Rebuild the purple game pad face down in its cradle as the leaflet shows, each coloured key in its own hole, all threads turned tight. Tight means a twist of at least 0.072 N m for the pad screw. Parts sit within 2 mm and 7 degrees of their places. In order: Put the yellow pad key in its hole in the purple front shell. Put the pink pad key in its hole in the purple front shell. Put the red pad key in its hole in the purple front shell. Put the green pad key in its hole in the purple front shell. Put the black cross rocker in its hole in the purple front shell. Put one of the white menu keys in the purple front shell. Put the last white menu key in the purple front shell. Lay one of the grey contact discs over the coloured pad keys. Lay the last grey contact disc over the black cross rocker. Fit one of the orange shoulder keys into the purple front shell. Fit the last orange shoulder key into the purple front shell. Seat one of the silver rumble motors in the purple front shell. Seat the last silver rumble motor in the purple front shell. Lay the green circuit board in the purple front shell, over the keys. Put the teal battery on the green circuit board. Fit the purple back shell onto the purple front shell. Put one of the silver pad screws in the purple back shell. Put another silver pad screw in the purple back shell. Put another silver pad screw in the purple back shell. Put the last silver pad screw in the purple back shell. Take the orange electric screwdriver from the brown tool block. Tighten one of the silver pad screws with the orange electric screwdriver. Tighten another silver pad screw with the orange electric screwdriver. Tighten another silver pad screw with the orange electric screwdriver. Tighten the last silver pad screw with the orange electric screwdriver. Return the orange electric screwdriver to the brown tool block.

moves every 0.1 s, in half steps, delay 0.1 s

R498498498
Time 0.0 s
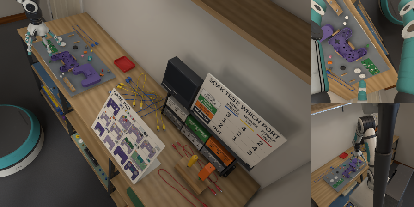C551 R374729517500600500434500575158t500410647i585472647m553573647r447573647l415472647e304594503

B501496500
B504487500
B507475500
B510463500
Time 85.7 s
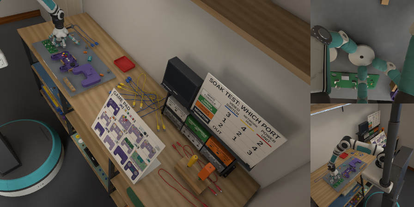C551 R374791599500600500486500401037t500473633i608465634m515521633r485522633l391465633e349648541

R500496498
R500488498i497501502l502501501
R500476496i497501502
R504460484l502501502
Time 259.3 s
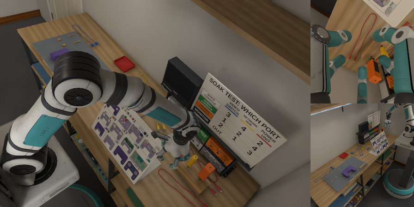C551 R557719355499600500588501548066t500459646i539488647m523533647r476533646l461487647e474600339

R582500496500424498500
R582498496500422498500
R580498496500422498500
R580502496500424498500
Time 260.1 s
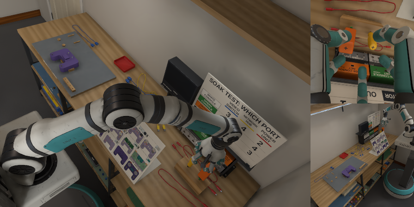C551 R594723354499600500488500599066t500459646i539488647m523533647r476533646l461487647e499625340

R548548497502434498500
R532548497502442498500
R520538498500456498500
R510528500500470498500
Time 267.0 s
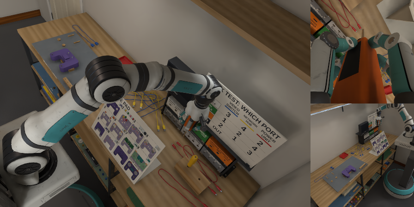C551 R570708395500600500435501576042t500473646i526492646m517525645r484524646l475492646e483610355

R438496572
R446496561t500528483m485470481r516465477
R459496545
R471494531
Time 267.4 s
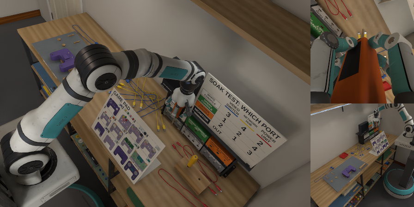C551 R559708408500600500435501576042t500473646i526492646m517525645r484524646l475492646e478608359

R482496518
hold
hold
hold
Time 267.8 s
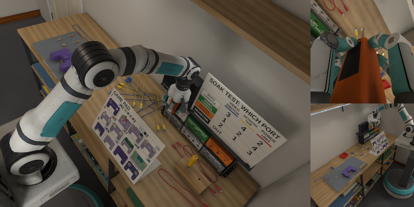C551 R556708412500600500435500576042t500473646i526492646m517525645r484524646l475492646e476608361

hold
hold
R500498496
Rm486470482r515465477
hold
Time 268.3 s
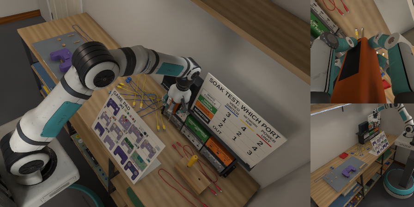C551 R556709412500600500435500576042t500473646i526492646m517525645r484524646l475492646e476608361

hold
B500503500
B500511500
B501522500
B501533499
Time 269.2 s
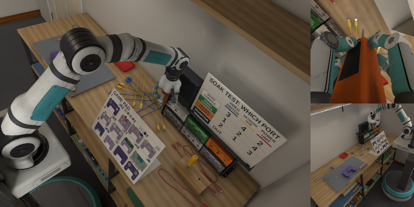C551 R542709429500600500435500576042t500473646i526492646m517525645r484524646l475492646e459608381

B502563499
B502562499
B502560499
B502556500
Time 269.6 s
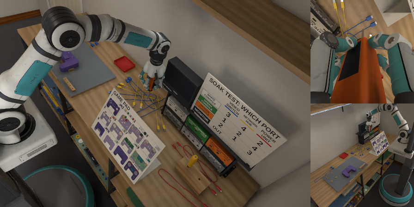C551 R524709451500600500435500576042t500473646i526492646m518525645r484524646l475492646e442608403

B502549500
B501540500
B501531499
Rt500529482m488470483r513465478l538511473 B501521499
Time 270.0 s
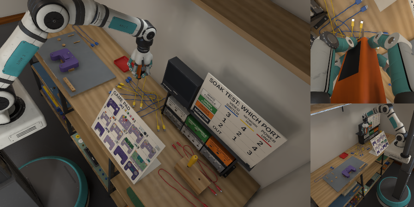C551 R512709466500600500435500576042t500473646i526492646m518525645r484524646l475492646e432608415

B500509500
hold
hold
hold
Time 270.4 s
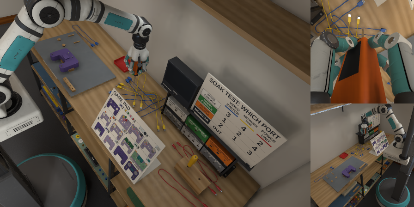C551 R509709469500600500435500576042t500473646i526492646m518525645r484524646l475492646e429608419

hold
hold
hold
hold
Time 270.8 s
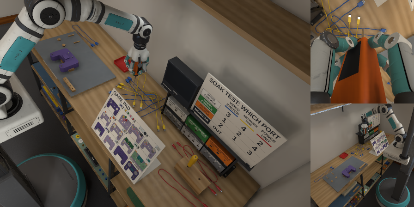C551 R509709469500600500435500576042t500473646i526492646m518525645r484524646l475492646e429608419

R484500510
R466506525
R447512539
R435516549
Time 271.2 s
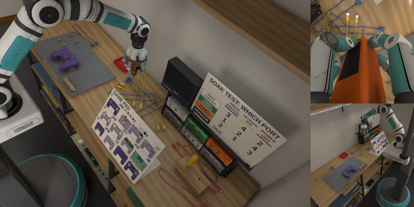C551 R504710473500600500435500576042t500473646i526492646m518525645r484524646l475492646e426607421

R427518555m489470483r512465478l538510473
R425520559
R423520559
R423520559
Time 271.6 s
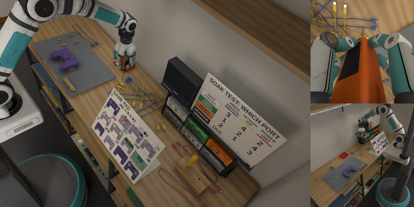C551 R488715486500600500435500576042t500473646i526492646m518524645r483523646l475491646e420606426

R423520559
R423520559
R423518559
R423520557
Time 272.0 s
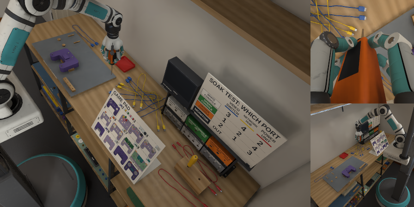C551 R471721500500600500435501576042t500473646i526492646m518524645r483523646l475491646e414606433

R425520557
R425520559m490471484r512466479
R423520559
R423518559
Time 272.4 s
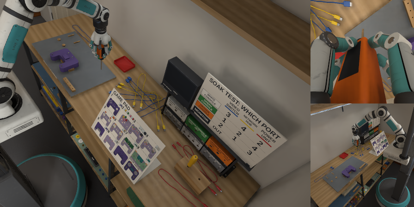C551 R456725512500600499435501576042t500473646i526492646m518524645r483523646l475491646e410609438

R425518559
R425518557
R425520557
R423520559
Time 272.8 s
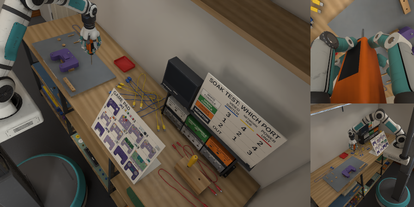C551 R436731528500600499435501576042t500473646i526492646m518524645r483524646l475491646e403615449

R423520559
R423518559
R425518557
R427518557
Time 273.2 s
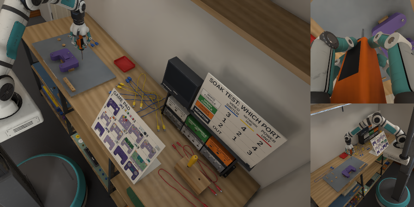C551 R419737542500600499435501576042t500473646i526492646m518525645r483524646l475491646e396623458

R433516551
R441514543
R453510533
R466506523
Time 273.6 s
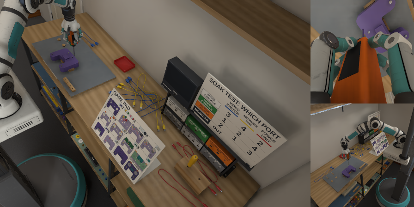C551 R405741553500600499435501576042t500473646i526492646m518525645r483524646l475491646e390631464

R482506512i462509473m491471485r511466480
R496506502
hold
R500498496
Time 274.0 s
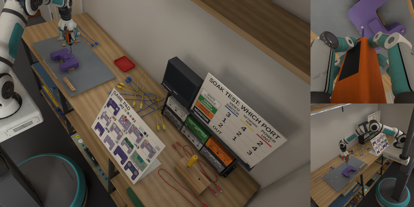C551 R402743556500600500435500576042t500473646i526492646m518524645r483524646l475491646e389634466

hold
hold
hold
R502502496
R504508498
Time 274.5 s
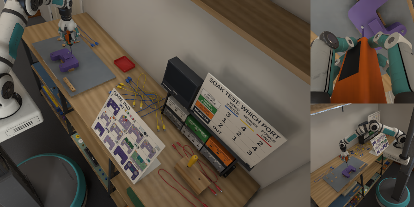C551 R402744556500600500435500576042t500473646i526492646m518524646r483524646l475491646e389634466

R502512498
R500512498
R500508496
R500504496
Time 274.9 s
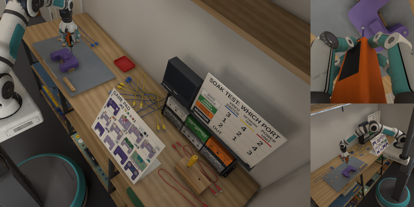C551 R402747556500600500435500576042t500473646i526492646m518524646r483524646l475491646e390636467

R500502496
R500502496
R500504496
R500506496
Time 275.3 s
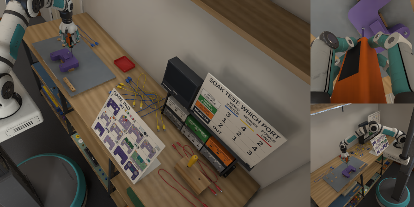C551 R402748556500600500435500576042t500473646i526492646m518524645r483524646l475491646e390636467

R500508496
hold
Rt500529481i462508473m491472485r510466480l538509473
hold
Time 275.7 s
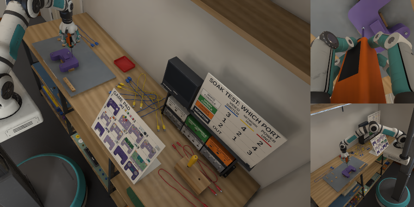C551 R402748556500600500435500576042t500473646i526492646m518524645r483524646l475491646e390637467

R498508496
hold
R500508494
R500510494
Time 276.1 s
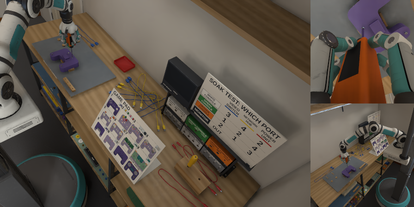C551 R402748556500600500435500576042t500473646i526491646m518524645r483523646l475491646e390637467

hold
hold
hold
hold
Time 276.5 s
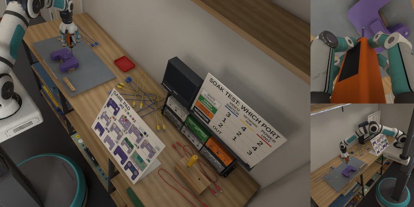C551 R402749556500600500435500576042t500473646i526491646m518524645r483523646l475491646e390637467

hold
R500510494
Rm492473486r509466480
hold
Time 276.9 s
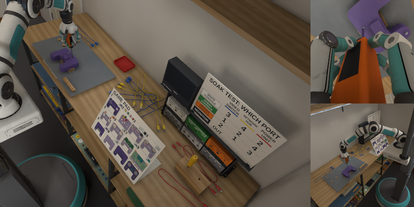C551 R402749556500600500435500576042t500473646i526491646m518524645r483523646l475491646e390637467

hold
hold
hold
hold
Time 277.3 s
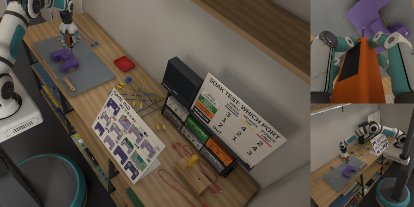C551 R402749556500600500435500576042t500473646i526491646m518524645r483523646l475491646e390637467

hold
hold
hold
hold
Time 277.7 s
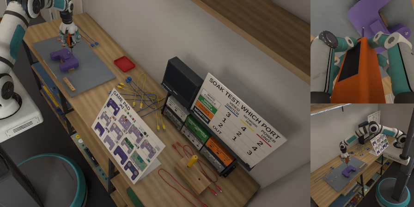C551 R402749556500600500435500576042t500473646i526491646m518524645r483523646l475491646e390637467

hold
hold
hold
hold
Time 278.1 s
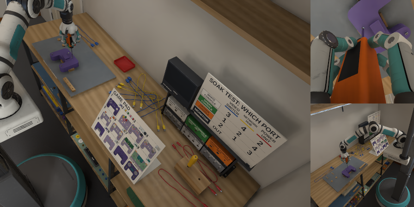C551 R402749556500600500435500576042t500473646i526491646m518524645r483523646l475491646e390637467

hold
Rm489476487r506465481l540507471
Ri461513473m486479488r502463481l541505470
Ri461515472m483481488r498461481l540501471
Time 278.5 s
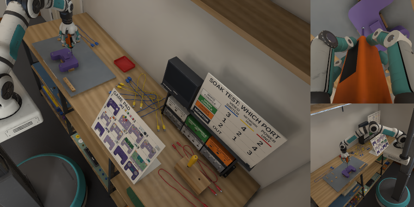C551 R402749556500600500434500575042t500472646i527486646m525519645r491526645l477495645e390637467

Ri461516473m481482488l538500474
Ri461517473l537498475
R500504496500502500500
R500502494502490500500m480482488l538497475
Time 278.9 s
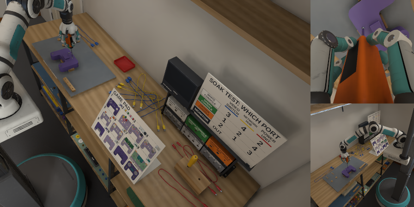C551 R402749556500600500433501574042t500472646i527487646m524520645r491526645l477494645e390637468

R500498494502476500500i462517473l538496475
R500496494500468500500
R502496496500466500500i461515472m483480487l539500474
R502496496500470500500m486478487r505466481
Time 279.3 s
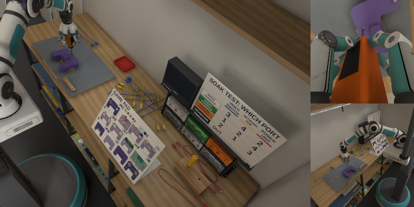C551 R402749556500600500418500558041t500472646i526491646m517524645r483522646l475489646e390637467

R500496496500476500500i462511472m489476487r509467481l540506473
R500496496500488500500i463509473m492475487r512469481l540508472
Ri463507473m495474487r514470481l540510472
R500496496500500500500
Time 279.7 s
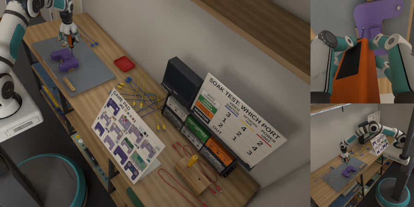C551 R402749556500600500411500545042t500472646i524494645m512526645r478520647l474486647e390636467

Ri463506474m496473488r515471481l540512472
hold
Ri463505474m497472488r516472481l540513472
hold
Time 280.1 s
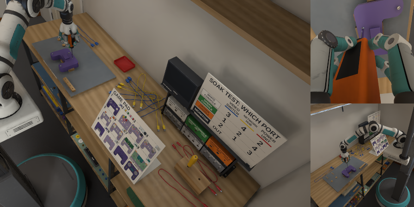C551 R402749556500600500411499545042t500472646i524493645m513525645r479520647l474487647e390636467

Ri463504474m497472487r516472481l540513472
hold
R500494496
R500490496t499531482i463504474m497472487r515471481l540513472
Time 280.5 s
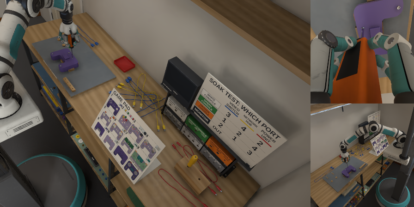C551 R402749556500600500411499545042t500472646i525492645m515525645r480521647l474488647e390636467

R500486496
R500482496t499531482i462504474m497472487r515471481l540513471
R500484498t499531481m496473487l541512470
hold
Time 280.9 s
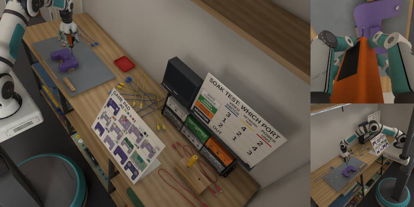C551 R402747556500600500411500545041t500472646i525490646m517523646r483522647l474490647e390635466

hold
hold
R500494496
R496492502
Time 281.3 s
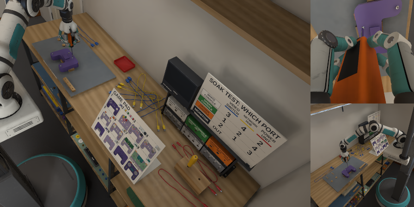C551 R402747556500600500411500545041t500472646i526490646m518523646r483523647l475490647e390635466

R488488512
R478482526
R467478535
R467478535
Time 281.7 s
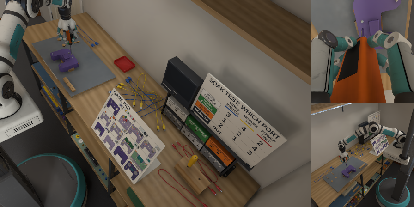C551 R399744560500600500411500545041t500472646i526490646m518523646r484523647l475490647e389637468

R478482526
R488490514t499531481i461507473r511469481l540510471
R496500502
R500502498
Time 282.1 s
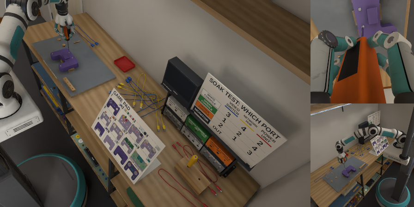C551 R394743566500600500411500545041t500472646i526490646m518523646r483523647l475490647e386643470

R500500498
R500498498
hold
hold
hold
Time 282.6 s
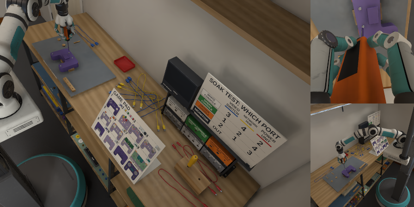C551 R394743566500600500411500545041t500472646i526490646m518523646r483523647l475490647e386644471

Rt499531482m494475488r510469482l540509471
R500494494
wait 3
R498502498
R496508500
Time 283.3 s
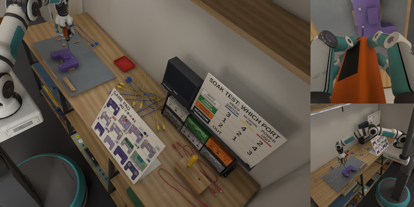C551 R394743566500600500411500545041t500472646i526490646m518523646r483523647l475490647e386644471

R496512500
R498514498
R498510496
R500504496
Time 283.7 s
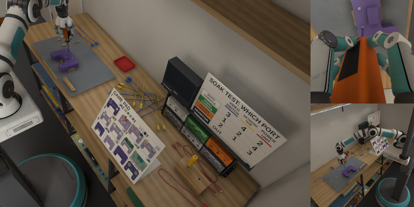C551 R394747566500600500411500545042t500472646i526490646m518523646r483523647l475490647e386646471

R500502496
R500504496
R500504496t499531481r509468481
R500508496
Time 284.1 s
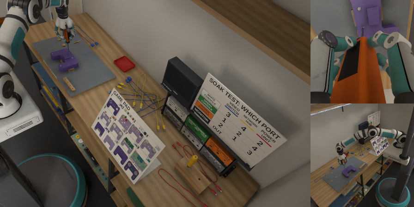C551 R394748566500600500411500545041t500472646i526490646m518523646r483523647l475490647e386647472

hold
hold
R500510496
hold
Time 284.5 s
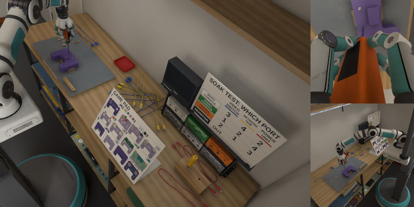C551 R394748567500600500411500545041t500472646i526490646m518523646r483522647l475490647e386648472

hold
hold
hold
R498510494
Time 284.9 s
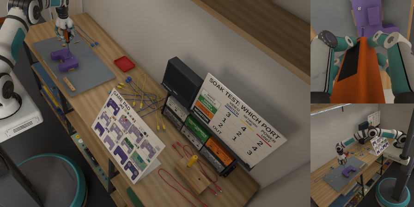C551 R394748567500600500411500545041t500472646i526490646m518523646r483522647l475490647e386648472

hold
R500510494
hold
R500510494t499531482i462507474m495476489l540508472
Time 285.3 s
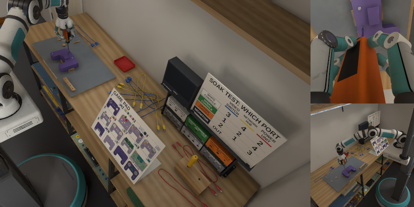C551 R394748567500600500411500545041t500472646i526490646m518523646r483522647l475490647e386648472

hold
hold
hold
hold
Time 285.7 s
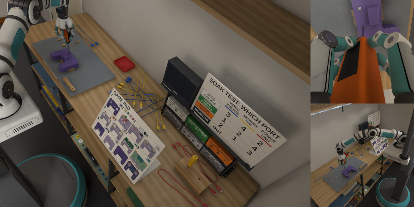C551 R394748567500600500411500545041t500472646i526490646m518523646r483522647l475490647e386648472

R500510494
hold
hold
hold
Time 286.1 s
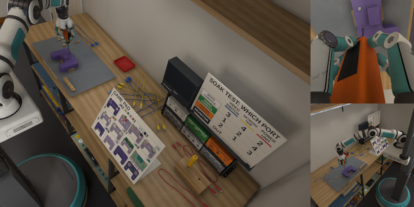C551 R394749567500600500411500545041t500472646i526490646m518523646r483522647l475490647e386648472

hold
Rt499531482r508468482
Rt499531482
Rt499531482
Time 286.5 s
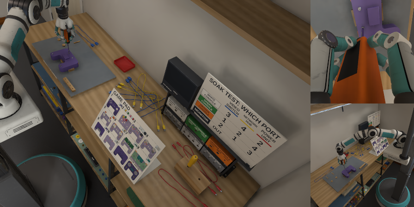C551 R394749567500600500411500545041t500472646i526490646m518523646r483522647l475490647e386648472

Rt499531481l540508471
hold
hold
hold
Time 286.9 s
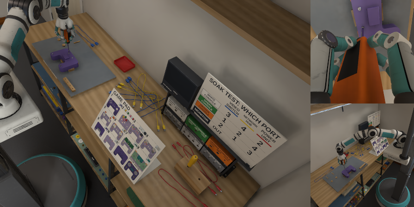C551 R394749567500600500411500545042t500472646i526490646m518523646r483522647l475490647e386648472

hold
hold
Rt499531481i462506474
Rt499531481
